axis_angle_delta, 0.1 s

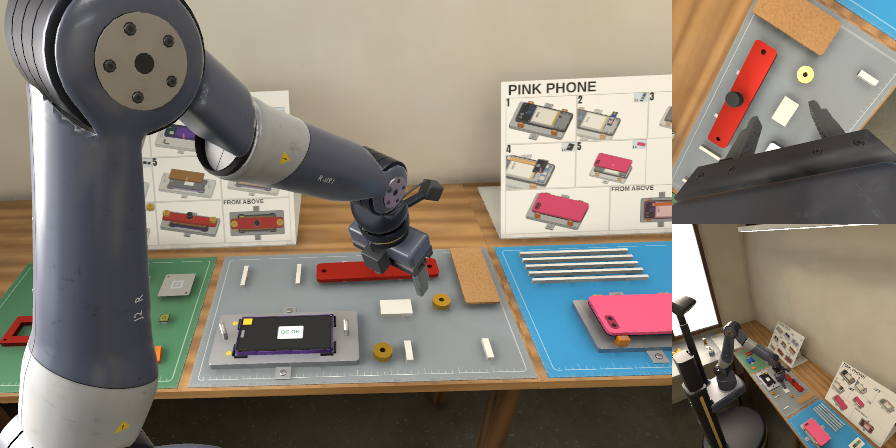R 326 -391 81, 19 -26 -95, -80 -61 0, 70. Base. Camera -196 -207 596, 79 -13 -60, -20 -98 -4

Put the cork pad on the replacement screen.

position: 0.4 -3.8 0.0; rotation: -0.09 -0.08 0.99 9.1
base: 0.0 0.0 0.0
